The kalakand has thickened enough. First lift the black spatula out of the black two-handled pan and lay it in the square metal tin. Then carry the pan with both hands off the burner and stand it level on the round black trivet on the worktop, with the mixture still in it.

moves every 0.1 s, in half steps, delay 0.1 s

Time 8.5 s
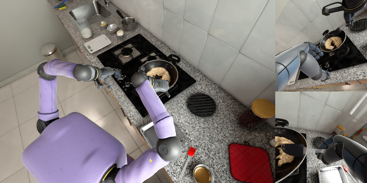C557 R512670358498596527600501504000t517537604i526541605m507541605e514647274 L451656365506600504437507422051t517493606i526426607m507426607e367636375

R519528402503444502500t504522488i500483489m500491495 L510522492515522483500t500495500i500504500m500502500
R515540409503446502500t504525485i500481486m500490494 L511526493517520480500t501484498i500514498m500508499
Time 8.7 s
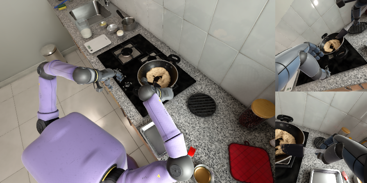C557 R515672347491596527597501525000t517538603i526541606m507541606e521652259 L452658364511599508432513428045t517488606i526428607m507428607e365638377

R510550413502446504500t505527483i500479485m500489493 L512528491518520478500t499506500i500500501m500500501
R504562419502446504500i500480485 L512530488519518476500i500498500m500498500
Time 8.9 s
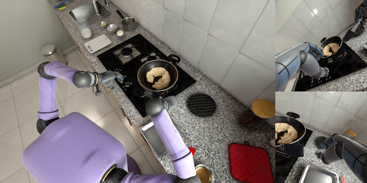C557 R517677337486595527590501545000t517539603i526541605m507541605e525660246 L454661363519597513428523434033t517482605i526433606m507433606e363640380

R500570426503446502500i500480485 L514534488522516476500t499509501
R499576432503448502500t504525486i500481487m500490495 L515536486522512476500
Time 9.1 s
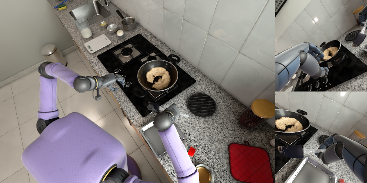C557 R517684328479595524579501562000t517539603i526540605m507540605e527670234 L456665362529594518426534441036t517484605i526433607m507433607e362642382

R499578439503452502500t503519490i500485491m500493496 L515536486522508476500e511514509
R496574451502462501500t502512495i500489494m500495498 L516536484521504473500e520512505
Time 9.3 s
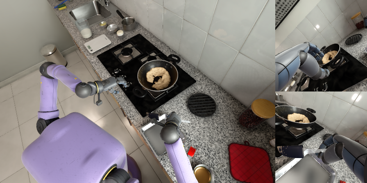C557 R518692320475594521565501576000t517539603i526540605m507540605e526680223 L458669361538589524427545448041t516488606i526431606m507431606e362644384

R496566463500472500500t502510496i500491495 L516534484520502475500e528512503
R497558477500482500500m500495498 L514530488518498478500
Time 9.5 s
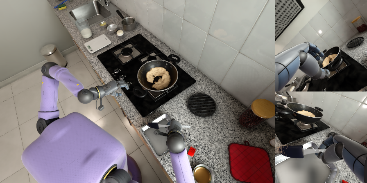C557 R518701315471594518553500585000t517539603i526541606m507541606e524686216 L460673360547583530431556454042t516488606i526431606m507431606e364645384

R498552487500490500500i500490494 L512526488516496481500
R497544493500494500500t502512495 L509520489512496484500
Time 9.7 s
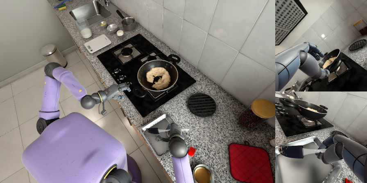C557 R518707312470594516547500588000t517538604i526541606m507541606e522690212 L462676358554576536437565457042t516488606i526431606m507431606e368646384

R498538496 L507514492508496486500
R497530498 L503508495506496490500
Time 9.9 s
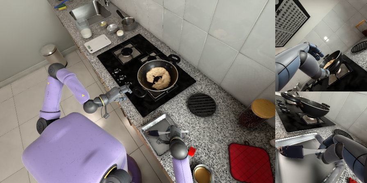C557 R518713311470594515545500590000t517538604i526541606m507541606e521691210 L464679357558571540441570460042t516488606i526431606m507431606e372647383

R496520500 L500506496
R496510500i500492494m500497497 L499502497503500499500
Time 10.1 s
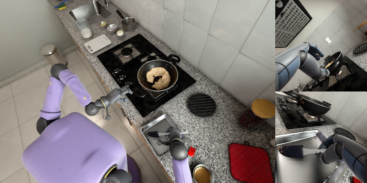C557 R518717311470594515544500590000t517538604i526541606m507541606e521692209 L465680357560568542445574461042t516488606i526431606m507431606e374648383

Ri500490494m500495497
Ri500491494m500496497
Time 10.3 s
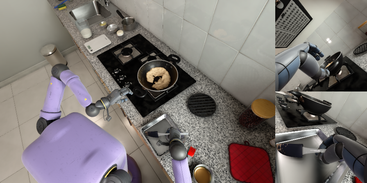C557 R517718311470594515544500590000t517538604i526541606m507541606e521692209 L465680357560567543445574461042t516488606i526431606m507431606e375648383

R498496499t502512495
Rt502513494
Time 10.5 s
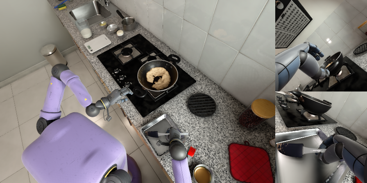C557 R517718311470594515544500590000t517538604i526541606m507541606e521693209 L465680357560567543445574461042t516488606i526431606m507431606e375648383

Ri500490494
R497496501t502514493 L496496500
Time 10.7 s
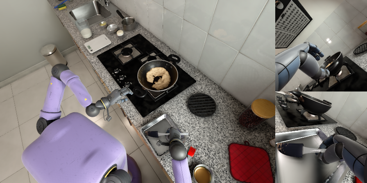C557 R517718311470594515544500590000t517539604i526541606m507541606e521693209 L465680357560567543445574461042t516488606i526431606m507431606e375648383

R499496502i500489493m500495497 L494494499
Rt502515493i500488493
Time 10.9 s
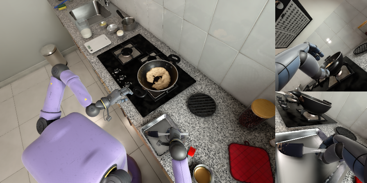C557 R517718311470594515544500590000t517539603i526542606m507542606e521692209 L465680357560567543445574461042t516488606i526431606m507431606e375648383

R497496501i500486492m500492497 L496496500
hold
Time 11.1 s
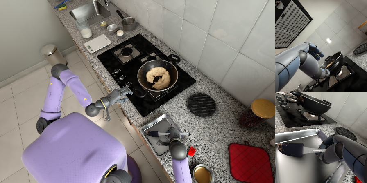C557 R518718311470594515544500590000t517539603i526542606m507542606e521692209 L465680357560567543445574461042t516488606i526431606m507431606e375648383

hold
Rt502512495i500490494m500496498 L500504500501494498500t501496500i500501500m500501500
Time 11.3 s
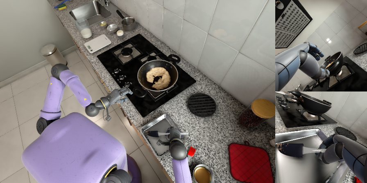C557 R518718312470594515544500590000t517539603i526541606m507541606e521692210 L465680357560567543445574461042t516488606i526431606m507431606e375648383

Rt501497500i500505499m500509501 L503514502503488495500t501491499i500505500m500502500
Rt500480502i500517500m500524502 L511526504506480494500t500496500i500502500m500501500e553508478
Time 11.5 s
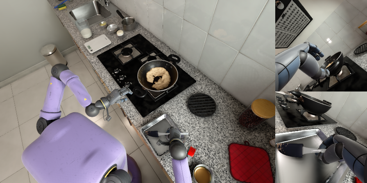C557 R518718312470594515544500590000t517538604i526541606m507541606e521692210 L465680357560567544446575461041t516488606i526431606m507431606e376648382

Rt500474502i500521500m500526500 L518534506507472492500t500492499i500506499m500503500e568508468
Ri500520500m500520500 L521538508508468491500t500504500i500501500m500501500
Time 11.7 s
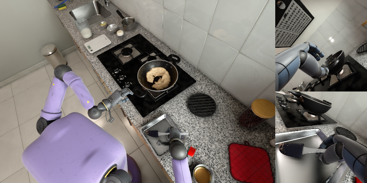C557 R518718312470594515544500590008t517529605i526553607m507553607e521692210 L467684358557564552452577458034t517483605i526433606m507433606e385649378

L521538512510470492500t500504500
L522528522507478492500
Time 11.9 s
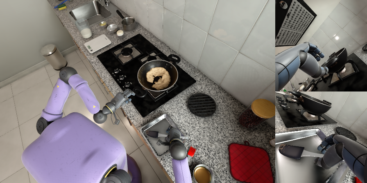C557 R518718312470594515544500590031t517517606i526563607m507563607e521692210 L469687359554561558458579455031t517481605i526435606m507435606e389651376

L525514529505486496500
L520504528
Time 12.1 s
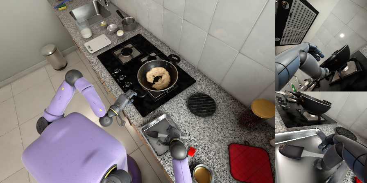C557 R518718312470594515544500590039t517513606i526568606m507568606e521692210 L471691361550558564464581454035t517485605i526434606m507434606e395654374

L513498522
L504496512
